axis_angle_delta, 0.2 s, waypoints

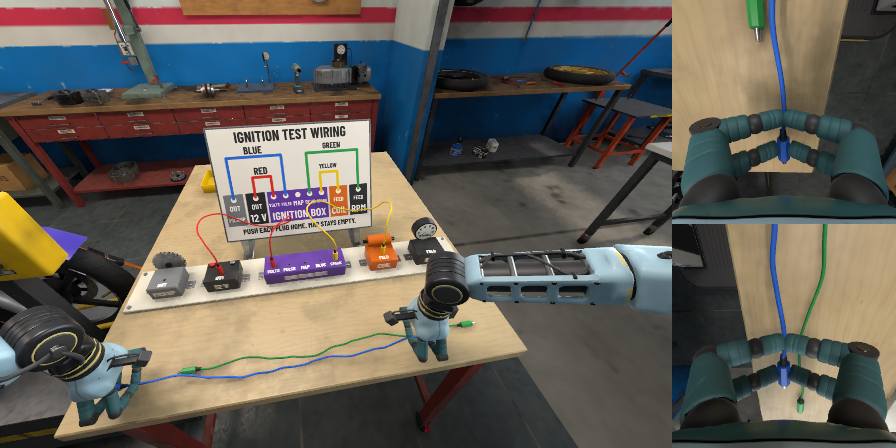R 372 -229 30, 0 2 -100, 100 0 0, 0, tips 19 -5 107, 19 6 107, -19 11 107, -19 -12 107. L 367 361 23, 1 -1 -100, -100 -1 -1, 0, tips 19 5 108, 19 -6 108, -19 -11 108, -19 11 108. Base. Camera 137 -12 594, 75 -11 -65, -15 -99 0

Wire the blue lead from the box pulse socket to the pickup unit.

right position: 0.3 0.3 2.2; rotation: 0.86 -0.12 -0.49 8.5; thumb: 0.0 0.7 -0.6; index: 0.0 -1.1 -0.9; middle: 0.0 -1.2 -0.9; ring: 0.0 1.2 -0.9
left position: 0.2 0.1 1.7; rotation: -0.46 -0.69 0.56 6.4; thumb: 0.0 -0.7 -0.6; index: 0.0 1.2 -1.0; middle: 0.0 1.2 -0.9; ring: 0.0 -1.2 -0.9
base: 0.0 0.0 0.0
